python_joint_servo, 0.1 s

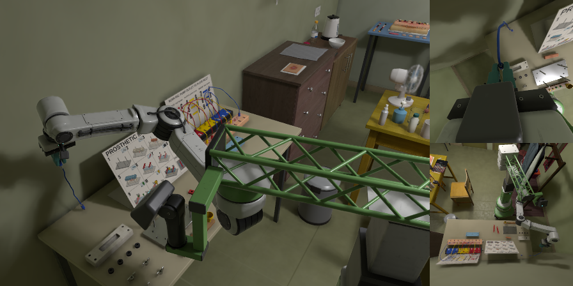R joints 36 113 -78 87 93 -99 81, 939 -11 405, 32 -14 -94, -48 -88 -3, 11. Torso joints 367. Base. Camera 168 676 1086, 26 -78 -57, -95 -31 -1
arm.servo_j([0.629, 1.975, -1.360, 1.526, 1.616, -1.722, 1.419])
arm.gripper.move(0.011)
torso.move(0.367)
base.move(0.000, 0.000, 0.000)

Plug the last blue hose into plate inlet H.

arm.servo_j([0.727, 2.003, -1.275, 1.631, 1.631, -1.698, 1.313])
arm.gripper.move(0.000)
